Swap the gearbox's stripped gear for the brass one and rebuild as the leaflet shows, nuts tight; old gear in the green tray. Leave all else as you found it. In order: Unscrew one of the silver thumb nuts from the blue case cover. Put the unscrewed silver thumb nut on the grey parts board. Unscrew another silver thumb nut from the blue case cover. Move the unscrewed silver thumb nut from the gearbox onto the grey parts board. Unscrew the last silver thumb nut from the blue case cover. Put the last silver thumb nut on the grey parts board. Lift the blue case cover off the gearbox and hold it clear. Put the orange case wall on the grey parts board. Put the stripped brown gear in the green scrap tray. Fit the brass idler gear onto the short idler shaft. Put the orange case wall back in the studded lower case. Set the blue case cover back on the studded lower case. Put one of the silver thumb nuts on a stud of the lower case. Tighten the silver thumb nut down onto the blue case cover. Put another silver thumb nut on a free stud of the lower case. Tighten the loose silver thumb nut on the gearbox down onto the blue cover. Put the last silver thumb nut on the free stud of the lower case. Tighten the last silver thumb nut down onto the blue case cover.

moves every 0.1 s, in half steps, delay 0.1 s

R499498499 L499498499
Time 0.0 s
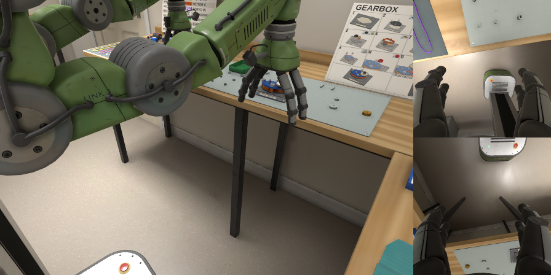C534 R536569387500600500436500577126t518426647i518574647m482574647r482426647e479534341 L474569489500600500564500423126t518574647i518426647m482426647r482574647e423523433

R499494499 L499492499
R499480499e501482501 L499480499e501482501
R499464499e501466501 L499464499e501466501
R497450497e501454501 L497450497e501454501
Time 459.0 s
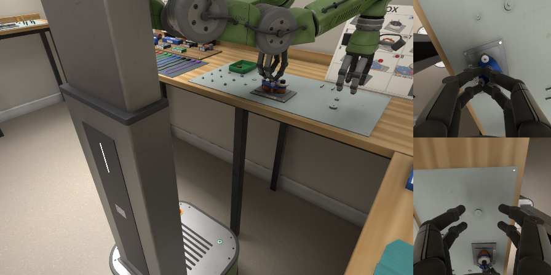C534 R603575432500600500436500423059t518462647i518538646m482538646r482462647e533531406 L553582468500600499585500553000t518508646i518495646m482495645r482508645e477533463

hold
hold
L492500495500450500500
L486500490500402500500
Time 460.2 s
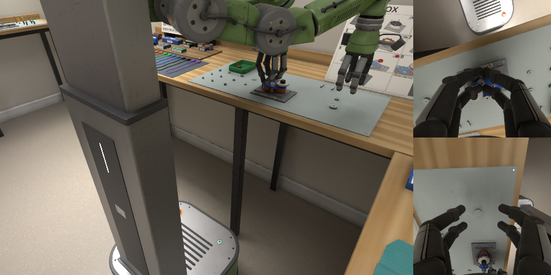C534 R603575432500600500436500423059t518462647i518538646m482538646r482462647e533532406 L552582461500600500430500571000t518508646i518495646m482495645r482508645e475523461

L505516492500430500500
L499528498499482498500
L490522504499544498500
L484516508500594500500
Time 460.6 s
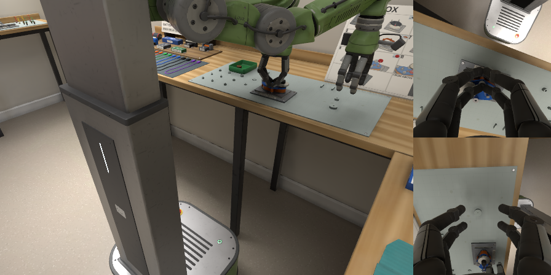C534 R603575432500600500436500423059t518462646i518538646m482538646r482462647e533531406 L553584460500600500407500537000t518508646i518495646m482495645r482509645e476524460

L481516512499618503500
L484514517499622503500
L488514519499622503500
L491514520499622503500
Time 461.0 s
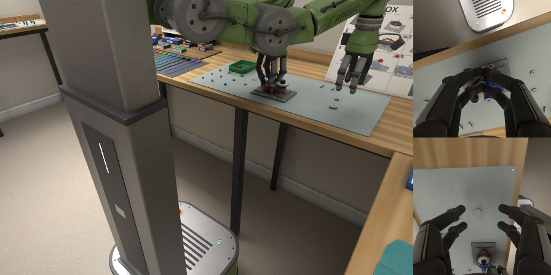C534 R603575432500600500436500423059t518462647i518538646m482538646r482462647e533532406 L550584463501600500469500595000t518508646i518495646m482495645r482508644e473529462

L496514521499624503500
L501514521501622502500
L506514517501622502500
L508512514502614503500
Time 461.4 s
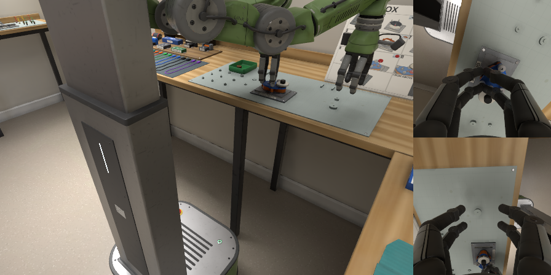C534 R603575432500600500436500423059t518462647i518538646m482538646r482462647e533532406 L551584467502600499555500584000t518508646i518495646m482495644r482507644e474533463

L505496509502572503500
L499482503501520502500e507500500
L493482497500458500500
L486490490500408500500
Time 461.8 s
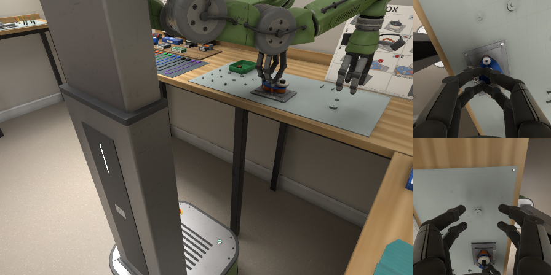C534 R604576432500600500436500423059t518462647i518538646m482538646r482462647e533532406 L552583468500600499581500559000t518508646i518495646m482495645r482508645e476533463

L483496484501386502500
L488498481500382500500
L496498482500380500500
L498500482500378500500
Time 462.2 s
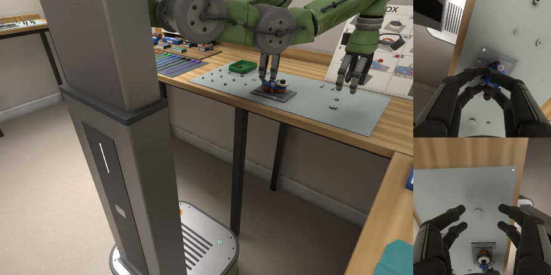C534 R603575432500600500436500423059t518462647i518538646m482538646r482462647e533532406 L550582465500600500522500597000t518508646i518495646m482495645r482508645e474530462

L504498483500380500500e504486495
L507500484500380500500e509488495
L508500486500380500500e511484495
L510500489500388500500
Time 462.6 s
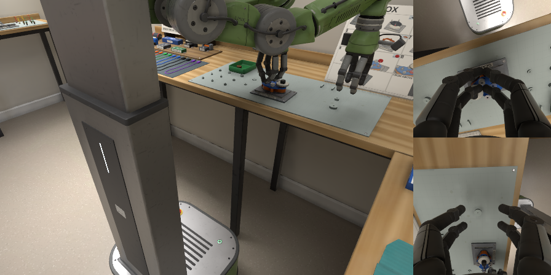C534 R603575432500600500436500423059t518462646i518538646m482538646r482462647e533531406 L552582461500600500429500571000t518508646i518495646m482495645r482508645e475525461

L506516494499430498500
L499528498499482498500
L490522504500546500500
L483516506500594500500
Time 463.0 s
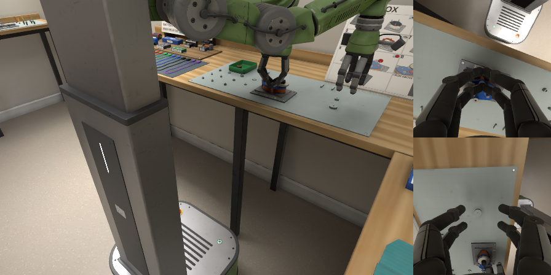C534 R603575432500600500436500423059t518462647i518538646m482538646r482462647e533531406 L553584460501600500409500541000t518508646i518495646m482495645r482509645e475525460

L481516512498616501500
L484516517499622503500
L488514519499624503500
L491514520499624503500
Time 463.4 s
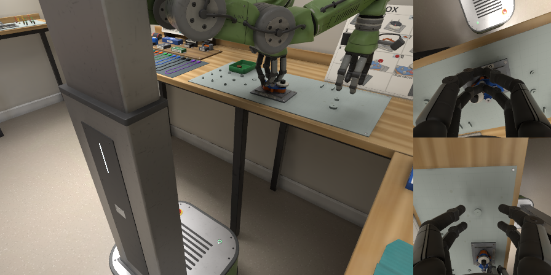C534 R603575432500600500436500423059t518462647i518538646m482538646r482462647e533531406 L550584463501600500469500595000t518508646i518495646m482495645r482508644e473529462

L496514521499622503500
L501514521501622502500
L506514517501622502500
L508512514502616503500
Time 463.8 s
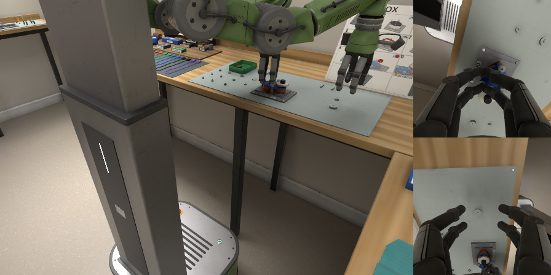C534 R603575432500600500436500423059t518462647i518538646m482538646r482462647e533531406 L551585467502600499554500584000t518508646i518495646m482495644r482508644e474533463

L505496509502574503500
L499482503501520502500
L492482495500458500500
L485490488500408500500
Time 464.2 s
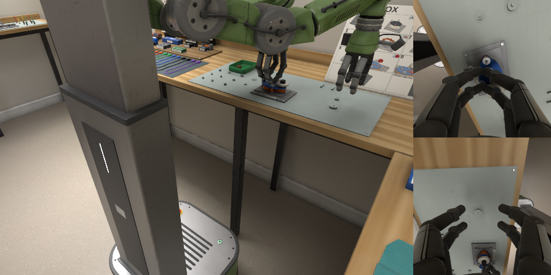C534 R604576432500600500436500423059t518462647i518538646m482538646r482462647e533531406 L552582468500600499581500559000t518508646i518495646m482495645r482508645e475532463

L485496483501386502500
L489498483501380502500
L494498483500380500500
L499500484500380500500
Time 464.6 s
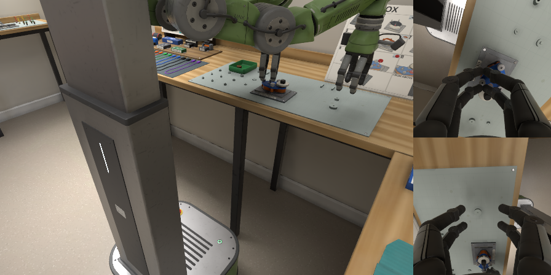C534 R603575432500600500436500423059t518462647i518538646m482538646r482462647e533531406 L550582465500600500511500599000t518508646i518495646m482495645r482508645e473527462

L504500483500380500500e504492495
L507498484500380500500
L508498486500382500500
L510500489500390500500
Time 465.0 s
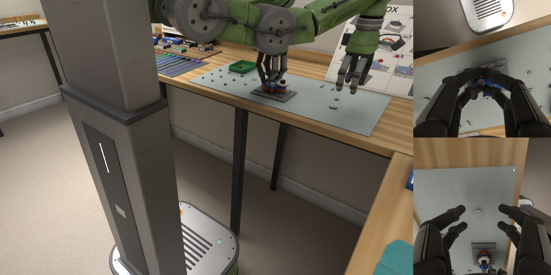C534 R603575432500600500436500423059t518462647i518538646m482538646r482462647e533531406 L552582461500600500429500571000t518508646i518495646m482495645r482508645e475524461

L506516494500430500500
L501526497499482498500
L490522504499544498500
L483516506500594500500
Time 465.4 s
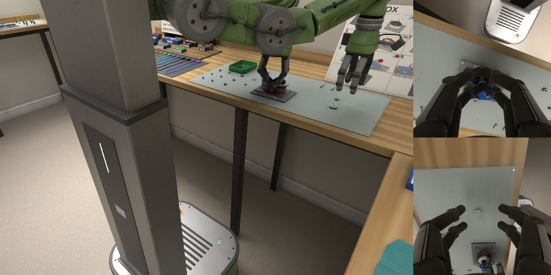C534 R603575432500600500436500423059t518462646i518538646m482538646r482462647e533531406 L553584460500600500407500537000t518508646i518495646m482496645r482509645e476523460

L481516512501618502500
L483516515499624503500
L487514517499624503500
L491514520499622503500
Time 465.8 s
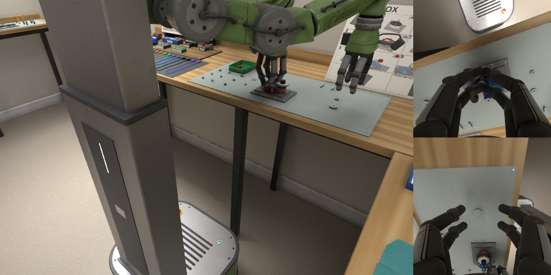C534 R603575432500600500436500423059t518462646i518538646m482538646r482462647e533531406 L550584463501600500470500595000t518508646i518495646m482495645r482509645e473529461

L496514521499622503500
L501514521499622503500
L506514517501622502500
L508512514502616503500
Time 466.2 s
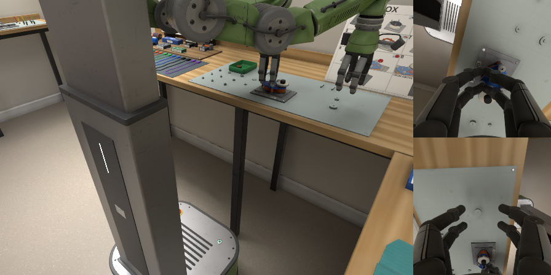C534 R603575432500600500436500423059t518462647i518538646m482538646r482462647e533531406 L551585466501600499545500589000t518508646i518495646m482495645r482508644e474531463

L505496509502574503500
L500482504501528502500
L499482498
L499490494
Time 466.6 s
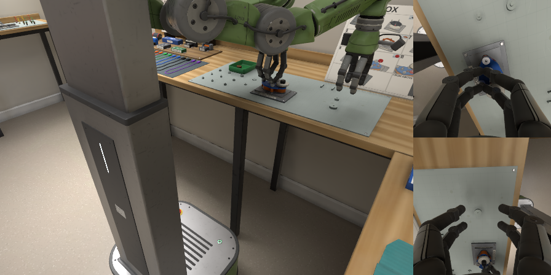C534 R604576432500600500436500423059t518462647i518538646m482538646r482462647e533531406 L553582468500600500585500553000t518508646i518495646m482495645r482508645e476532463

hold
hold
hold
hold
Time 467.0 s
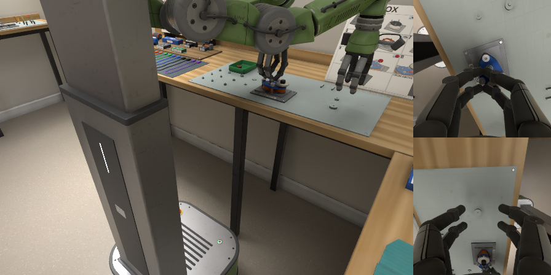C534 R603575432500600500436500423059t518462647i518538646m482538646r482462647e533531406 L553582468500600500585500553000t518508646i518495646m482495645r482508645e476532463

L492500495500450500500
L485498491500402500500
L483498487500382500500
L486498485500380500500
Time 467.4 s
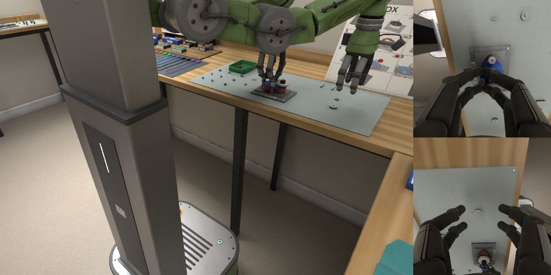C534 R603575432500600500436500423059t518462647i518538646m482538646r482462647e533531406 L551582466500600500553500585000t518508646i518495646m482495645r482508645e474529462

L493500485500380500500
L499500484500380500500
L504500483500380500500
L507498484500380500500e509490495
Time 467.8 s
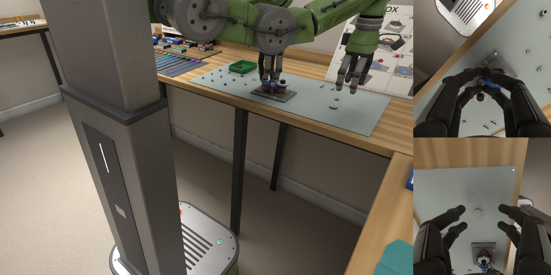C534 R603575432500600500436500423059t518462647i518538646m482538646r482462647e533531406 L550582463500600500467500594000t518508646i518495646m482495645r482508645e474524461

L508498486500380500500e511496495
L510500489499388498500e512492497
L506514494499430498500e509498499
L499528498500482500500
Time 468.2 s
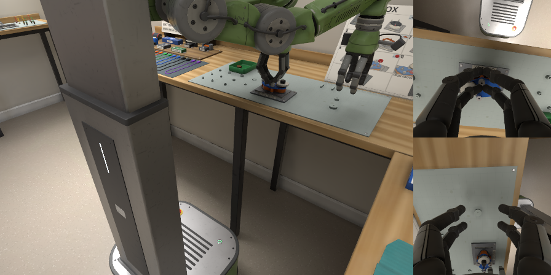C534 R603575432500600500436500423059t518462647i518538646m482538646r482462647e533531406 L553582460500600500408500540000t518508646i518495646m482495645r482508645e476523460

L489524502500546500500
L483516506500594500500
L481516512498618501500
L483514515499622503500
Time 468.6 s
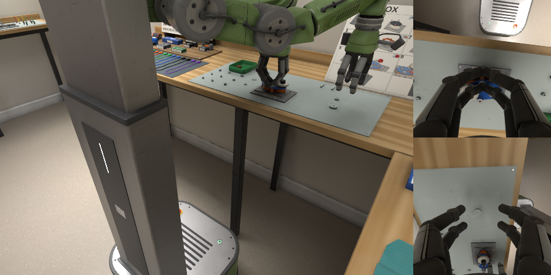C534 R603575432500600500436500423059t518462647i518538646m482538646r482462647e533531406 L552584461501600501424500565000t518508646i518495646m482495645r482509645e474526461

L487514517499622503500
L491514520499624503500
L496514521499624503500
L501514521502622503500
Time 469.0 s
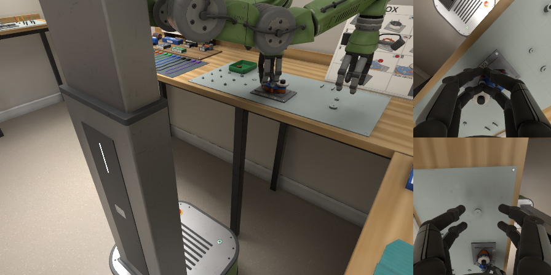C534 R603575432500600500436500423059t518462647i518538646m482538646r482462647e533531406 L550585465501600500514500599000t518508646i518495646m482495645r482508645e473531462

L506514517502622503500
L508512514501614502500
L505498509501574502500
L499482503501520502500
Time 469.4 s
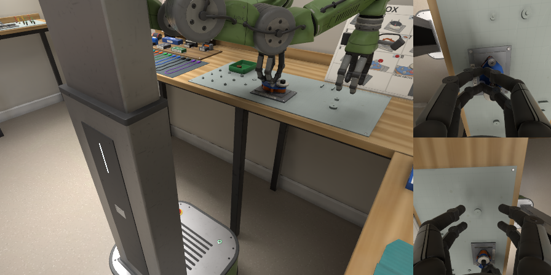C534 R603575432500600500436500423059t518462647i518538646m482538646r482462647e533531406 L552585468501600499582499558000t518508646i518495646m482495645r482508645e476533463

L492482495501456502500
L486488490500408500500
L483496484500386500500
L488498481500382500500
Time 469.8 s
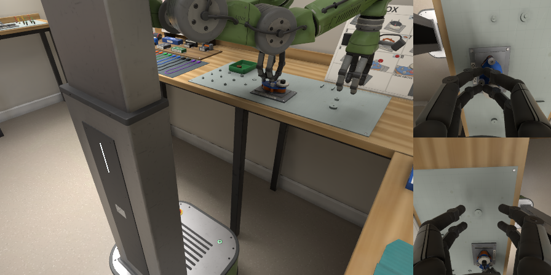C534 R603575432500600500436500423059t518462646i518538646m482538646r482462647e533531406 L551582467500600500553500585000t518508646i518495646m482495645r482508645e474530463

L496500482500380500500
L501498483500380500500e501486494
L502500485500380500500e506488494
L507498484500380500500
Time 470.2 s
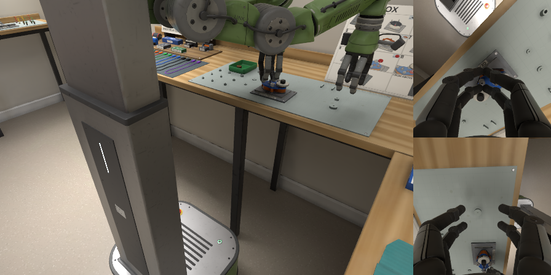C534 R603575432500600500436500423059t518462647i518538646m482538646r482462647e533531406 L550582464500600500478500597000t518508646i518495646m482495645r482508645e473527461

L508498486500380500500
L510502489499388498500e512490497
L506516494499430498500
L499526498500482500500
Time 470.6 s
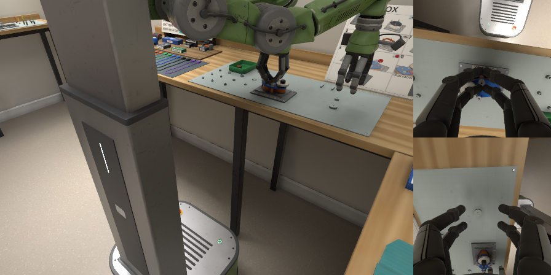C534 R603575432500600500436500423059t518462647i518538646m482538646r482462647e533531406 L553583460500600500408500540000t518508646i518495646m482495645r482508645e476524460

L490522504500546500500
L483516506500594500500
L481516512498616501500
L483514515498622504500
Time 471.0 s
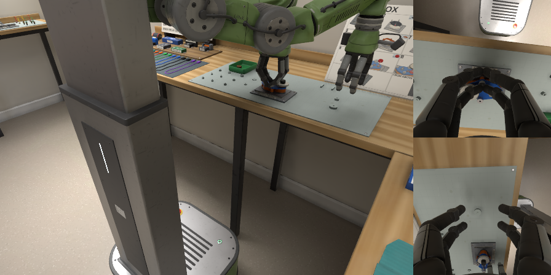C534 R603575432500600500436500423059t518462647i518538646m482538646r482462647e533531406 L551585461501600501431500573000t518508646i518495646m482496645r482509645e474527461

L487514517499622503500
L491514520499622503500
L495514519499622503500
L500514519501622502500
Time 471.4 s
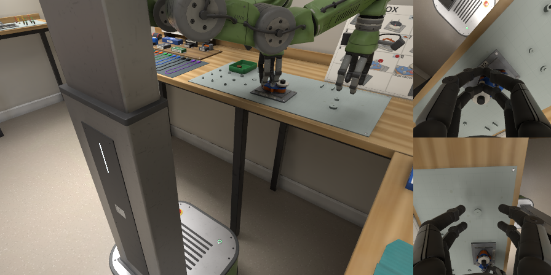C534 R603575432500600500436500423059t518462646i518538646m482538646r482462647e533531406 L550585465501600500513500599000t518508646i518495646m482495645r482508645e473531462

L506514517501622502500e515526505
L508512514502614503500
L505496509502574503500
L499484503501522502500
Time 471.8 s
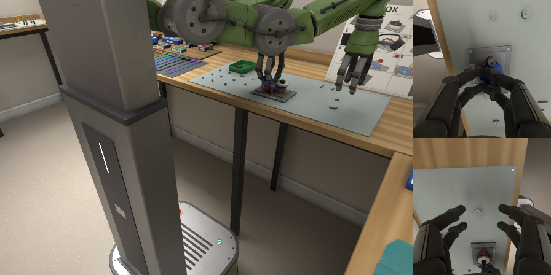C534 R603575432500600500436500423059t518462647i518538646m482538646r482462647e533532406 L552585468501600500582500558000t518508646i518495646m482495645r482508645e476534463

L492482495500458500500
L485488488500408500500
L483496484500384500500
L488498484500380500500
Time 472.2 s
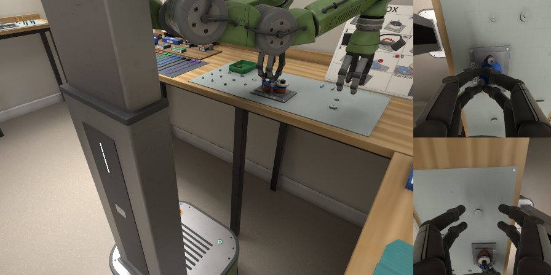C534 R603575432500600500436500423059t518462647i518538646m482538646r482462647e533532406 L551582467500600500553500585000t518508646i518495646m482495645r482508645e474530463

L496500482500380500500
L501500483500380500500
L504500483498380501500
L506498482498380501500
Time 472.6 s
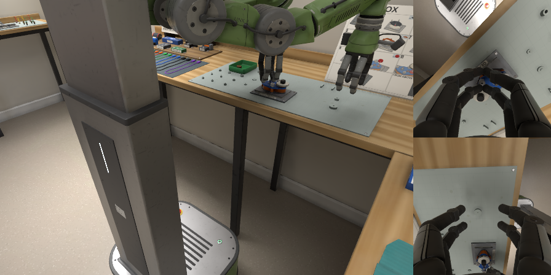C534 R603575432500600500436500423059t518462647i518538646m482538646r482462647e533532406 L551582463500600500467500594000t518508646i518495646m482495645r482508645e474525461

L508498486500380500500
L510500489500388500500
L506516494500430500500
L499528498499482498500
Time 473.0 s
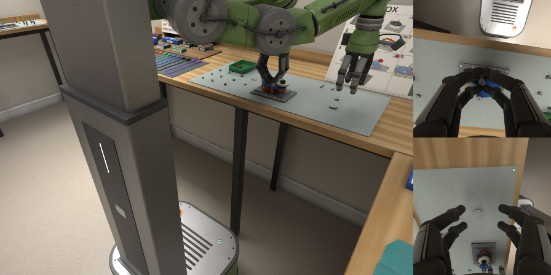C534 R603575432500600500436500423059t518462647i518538646m482538646r482462647e533532406 L553583460500600500408500540000t518508646i518495646m482495645r482508645e476521460

L490522504499544498500
L484516508500594500500
L481516512501618502500
L483514515499624503500
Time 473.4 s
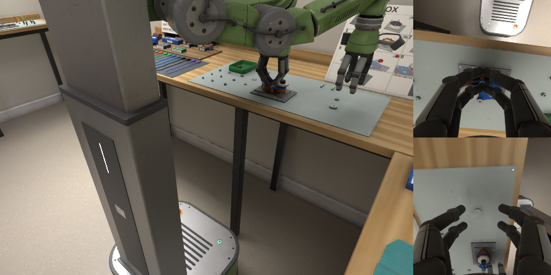C534 R603575432500600500436500423059t518462647i518538646m482538646r482462647e533532406 L551585461501600501431500573000t518508646i518495646m482495645r482509645e474525461

L488514519499622503500
L491514520499622503500
L495514519499624503500
L500514519499624503500
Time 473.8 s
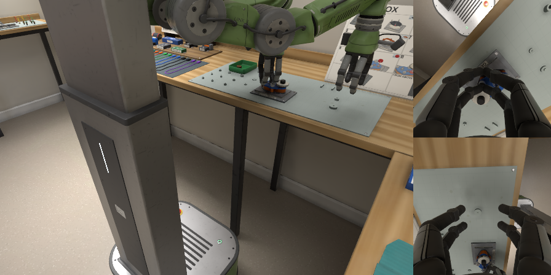C534 R603575432500600500436500423059t518462646i518538646m482538646r482462647e533532406 L550585465501600500513500599000t518508646i518495646m482495645r482508645e473529462

L506514517501622502500
L508512514502614503500
L505496509502574503500
L499482503
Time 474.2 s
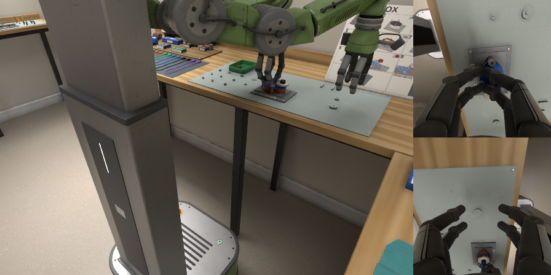C534 R603575432500600500436500423059t518462646i518538646m482538646r482462647e533532406 L552585468501600499582500557000t518508646i518495646m482495645r482508645e476532463

L499482498
L499490494
hold
hold
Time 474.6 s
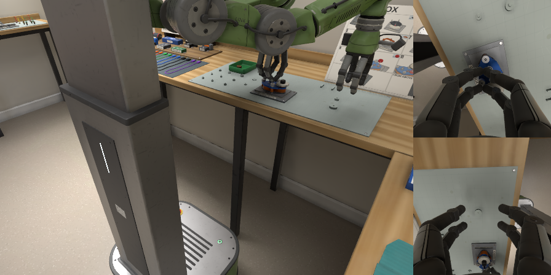C534 R604575432500600500436500423059t518462646i518538646m482538646r482462647e533532406 L553582468500600500585500553000t518508646i518495646m482495645r482508645e476531463

hold
L500498500
L497498499500492500500
L491498496500452500500
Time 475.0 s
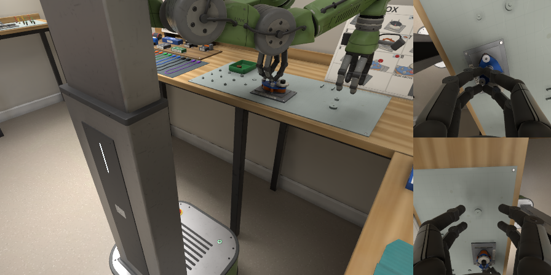C534 R603575432500600500436500423059t518462646i518538646m482538646r482462647e533532406 L553582468500600500584500554000t518508646i518495646m482495645r482508645e476530463

L485500491500408500500
L484500486500386500500
L489500486500380500500
L493500485500380500500
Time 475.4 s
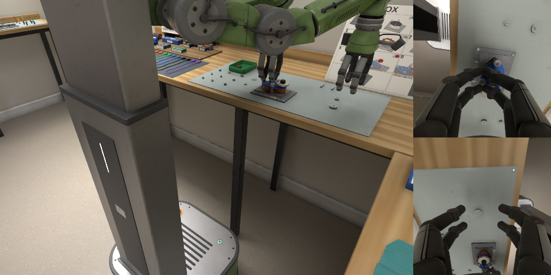C534 R603575432500600500436500423059t518462646i518538646m482538646r482462647e533532406 L551582466500600500533500595000t518508646i518495646m482495645r482508645e474527462

L498498485500380500500
L501498483500380500500
L507498484500380500500
L509498485500380500500
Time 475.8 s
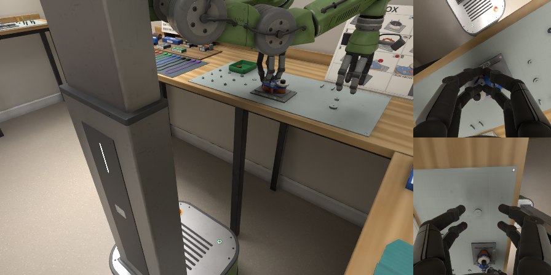C534 R603575432500600500436500423059t518462647i518538646m482538646r482462647e533532406 L551582462500600500447500585000t518508646i518495646m482495645r482508645e474522461

L510502489500388500500
L506516494499430498500
L499528498499482498500
L490522504500546500500
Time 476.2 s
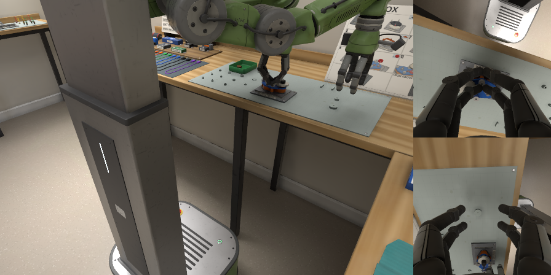C534 R603575432500600500436500423059t518462647i518538646m482538646r482462647e533532406 L553584460500600500407500536000t518508646i518495646m482495645r482508645e476520461

L484516508500594500500
L481516512500618500500
L483514515499622503500
L488514519499622503500
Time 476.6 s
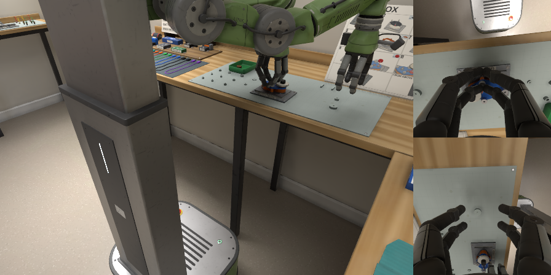C534 R603575432500600500436500423059t518462647i518538646m482538646r482462647e533532406 L551585462502600501449500586000t518508646i518495646m482495645r482509645e473524461

L491514520499624503500
L496514521499624503500
L500514519500622504500
L506514517501622502500
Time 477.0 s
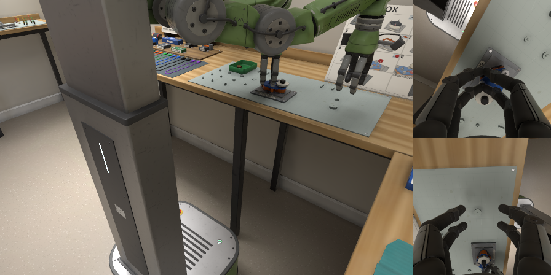C534 R603575432500600500436500423059t518462646i518538646m482538646r482462647e533532406 L550585465501600500524500597000t518508646i518495646m482495645r482508644e473527462

L508512514501614502500
L505496509501574502500
L499482503501520502500
L492482495501458502500
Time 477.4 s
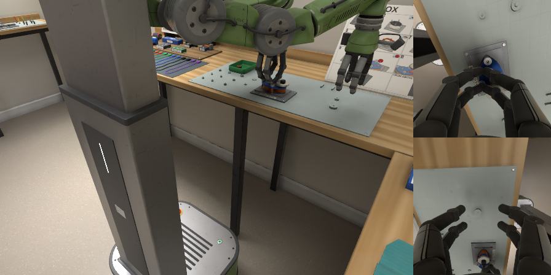C534 R603575432500600500436500423059t518462647i518538646m482538646r482462647e533532406 L552584468500600499584500554000t518508646i518495646m482494645r482508645e475529463

L485490488501408502500
L485496483500384500500
L488498484502380499500
L494498483500380500500
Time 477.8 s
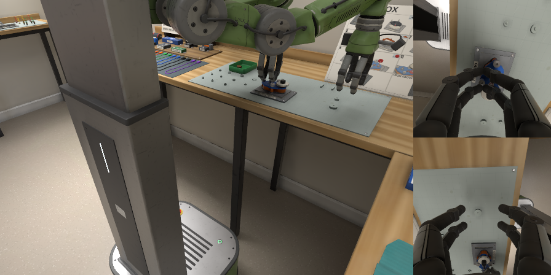C534 R603575432500600500436500423059t518462647i518538646m482538646r482462647e533532406 L550582466500600500532500595000t518508646i518495646m482495645r482508645e473525462

L498500482500380500500
L504498483500380500500
L507498484500380500500
L509498485500380500500
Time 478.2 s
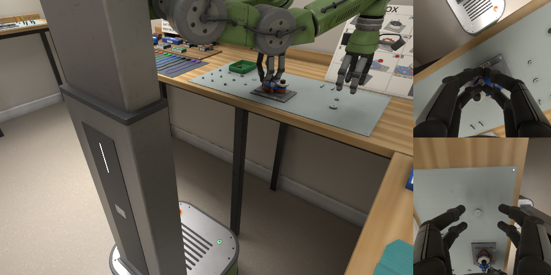C534 R603575432500600500436500423059t518462647i518538646m482538646r482462647e533532406 L551582463500600500456500590000t518508646i518495646m482495645r482508645e473521461

L510502489499388498500
L506516494499430498500
L499528498500482500500
L490522504500546500500
